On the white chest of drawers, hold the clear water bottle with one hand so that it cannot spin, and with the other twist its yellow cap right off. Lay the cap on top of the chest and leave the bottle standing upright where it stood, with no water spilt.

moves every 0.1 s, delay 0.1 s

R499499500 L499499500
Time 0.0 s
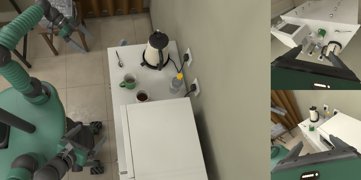C569 R458734295537567565590491458110e382724204 L442754412568565466519530594110e366696365

B501503500
B504512500
B509524500
B513536500
B515545500
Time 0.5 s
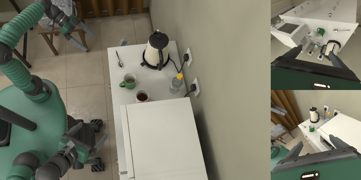C569 R460734300537566566590491458110e383724210 L444753417568566466519529594110e368696371

B518552500
B520556500
B520558499
B520557499
B519553500
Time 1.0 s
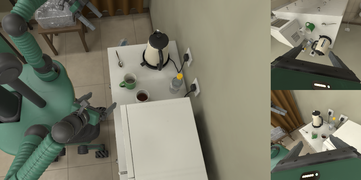C569 R468734334537567565590491458110e391724240 L453754452567565465519530593110e376696401

B517548500
B514541500
B511531500
B507520500
hold
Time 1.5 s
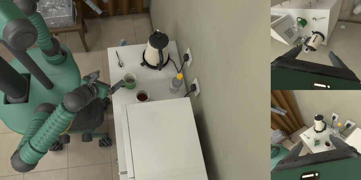C569 R474734359537567564590490458110e397724265 L459754476567565465519531593110e382696426

hold
hold
hold
hold
hold
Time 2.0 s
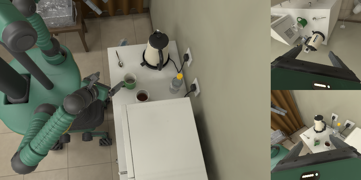C569 R474734356537566565590491458110e397725267 L459753474567565466519530594110e382696427

hold
R498498501
hold
hold
hold
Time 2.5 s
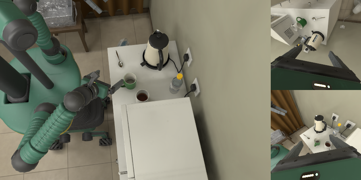C569 R474734358537567565590491458110e398724267 L459754475567565466519530594110e382696428

R504507502501501500470e506505497 L503500496510509496460
R509516506501503501500e511508495 L507501493520520491460
R516526509502505502500 L512502489528529486460
R521533512503507503500e511505497 L515502486534534484472
R523537515505509503500e513505499 L515502484536536483500
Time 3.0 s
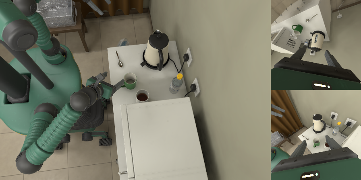C569 R480743361539566564588494453080e401726266 L463755471566566465550496586070e382696427

R525538518506511504500 L515501483536537482500
R527537521508513505500 L515501482536538482500
R528535525509514505500 L516501481536538483500
R530532528510516505500 L517501478535538483500
R532529528511518506500 L518500476535539482500
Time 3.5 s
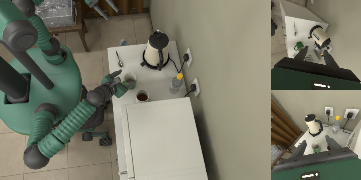C569 R495763372547561564576509435080e408723271 L472756461564569465576437513064e381696425

R535527527512520506500 L519499472535539482500
R537525523511520504500 L520499470534538483500
R535521512506517500500 L519499469530534485500
R532519502501513498500 L518498469526529488500
R530518497499511496500 L517498469524525489500
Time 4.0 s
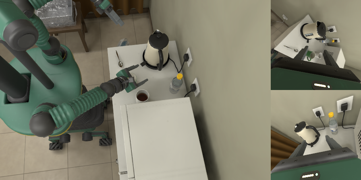C569 R512777383560556557553526419080e416707298 L482757448561571465540434436064e380696423

R530519493497509495500 L517498467522522490500
R530517489495508494500 L517499466520519492500
R531520486492507494500 L519499464520517493500
R536524484490507493500 L522500459521516494500
R538528485490506493500e527514540 L524501455522514495500
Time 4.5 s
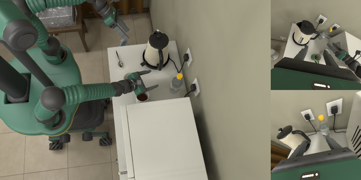C569 R530790379572554543542515410080e424704322 L493757428560575472496468405064e379696422

R537527489491504494500e527518538 L525502454522511496500
R533522494493503495500e524519533 L523502458519508497500
R524515498495502497500e518516525 L518502465515505498500
R515509500e511511517 L512501476511503498500
R507502500e505506509 L505499488
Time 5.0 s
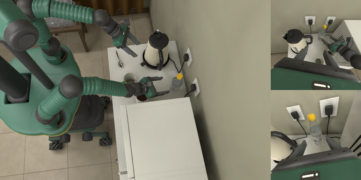C569 R547803376578553532538501408080e437712338 L506759407560579489478502402064e386696422

R501499500500501499500e502502504
L497498500500500500500
hold
hold
hold
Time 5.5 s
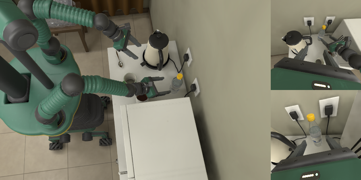C569 R548803376579553532537500407080e438714340 L506759405561579491478505403064e387696422

R499498500
R498497500 L498498501
R498496500 L498497501
hold
hold
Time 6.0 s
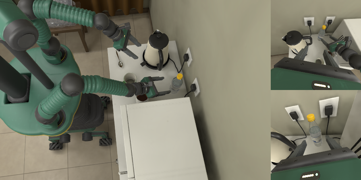C569 R547803376579553532537500407080e438713340 L506759405561579490478505403064e387696422

hold
R506504502
R514511505e513514510
R522518509e519522517
R528520512e522528519
R530520512e522531518
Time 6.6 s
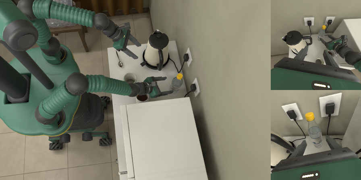C569 R553807379579553532537500407080e443719344 L506759405561579491478505403064e387696422

R528519511e520531516
R521514510
R514509506
R507503503
hold
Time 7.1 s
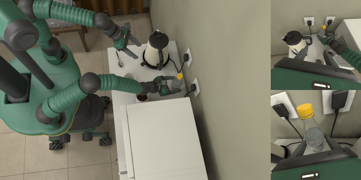C569 R566817384579553532537500407080e452732350 L506759406561579490478505403064e387697422

hold
hold
R499498499500500500494
hold
hold
R499498500500500500494
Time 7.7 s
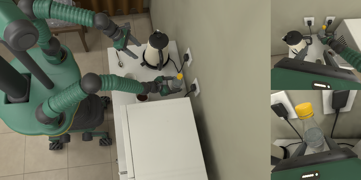C569 R567817384579553532537500407074e453733350 L506759406561579490478505403064e387697422

hold
R499499500500500500494
hold
R499499500500500500494
hold
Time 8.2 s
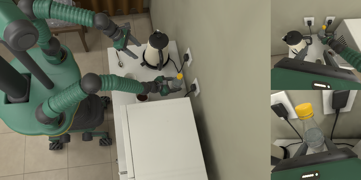C569 R567817384579553532537500407063e453733350 L506759405561579490478505403064e387697422

R499499499500500500494
hold
hold
R499494499500500500494
R499485499
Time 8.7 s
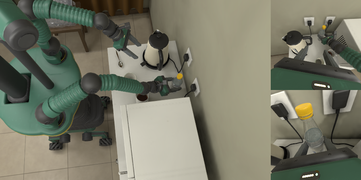C569 R567817384579553532537500407058e453733350 L506759406561579490478505403064e387697422

R499477500500500500504
R498474500
R498478500
R498487500
hold
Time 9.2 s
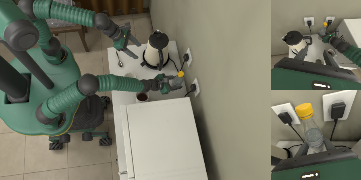C569 R567809384578554531537500407057e450728346 L506759405561579490478505403064e387697422

hold
R499497500500500499500
hold
hold
hold
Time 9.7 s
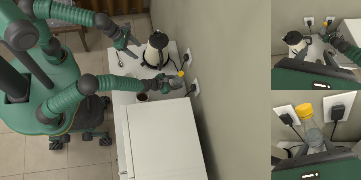C569 R567808384579553531537500407057e450728347 L506759405561579490478505403064e387697422

R491497502501498499500 L500500499508511499500
R483498505501496499500 L502501499517523499500
R472499508500494500500 L503502499525533499500
R464501509500492500500 L503502499530540500500
R457502508500491500500 L502503499531545502500
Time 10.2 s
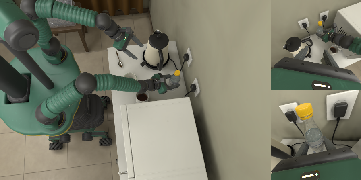C569 R563809386578553535541500409057e447725347 L507759405559580490457521412064e390697423

R453503508500490500500 L501502499531547504500
R452502511500489500500 L500502499529547506500
R452501517500488500500 L500502499527548508500
R455500523500489500500 L501504499525549510500e540512514
R458500528500490500500 L503505499522550512500e547517514
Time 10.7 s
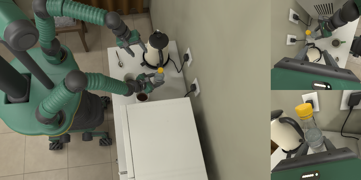C569 R537811392569552549558500419057e439716346 L509762405543590492410543503064e403699427

R463501527500490500500 L506506500519550514500
R468501524500491500500 L507508499516551515500
R475501517500493501500 L509513498512552515500
R482500512500495501500 L510518498509551515500
R490499505 L507528498506544511500
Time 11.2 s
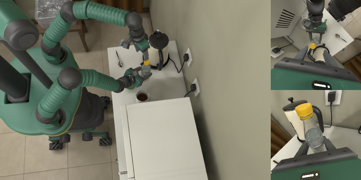C569 R520812405560553560570500429057e434713348 L513766405512599497450509586064e431713430

L504536498503534507500
L500531498501519503500
L498521498500507500500
L498509499
R498497500501500499500 L498501500500500499500
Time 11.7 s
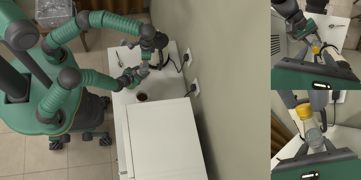C569 R518812406559553561572500430057e434713348 L515782404499600500498500600064e442724429

hold
hold
R499497499500500500500
hold
L498498499
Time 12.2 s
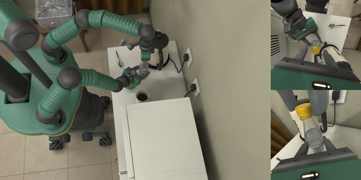C569 R518812406559553561572500430057e434713348 L515783404500600500498500600064e442723430

L498498498
hold
hold
hold
L498499500500500500460
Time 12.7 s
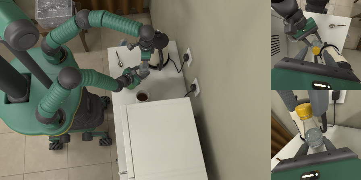C569 R518812406559553561572500430057e434713348 L515782404500600500498500600064e442723429

L498499500500500500460
L498498500500500500460
L498498499500500500460
L498498499500500500469
hold
